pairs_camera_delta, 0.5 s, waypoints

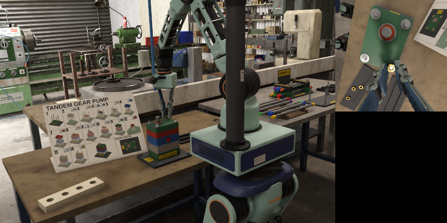R -4 8 1487, 5 96 27, -92 -6 38, 16. Base. Camera 608, -5 -96 -27

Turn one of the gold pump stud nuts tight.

position x=+0 y=+0 z=+0 rotation rx=+3.7 ry=+64.7 rz=+18.4 grip=-3 | base forward=+0 left=+0 turn_left=+0.0
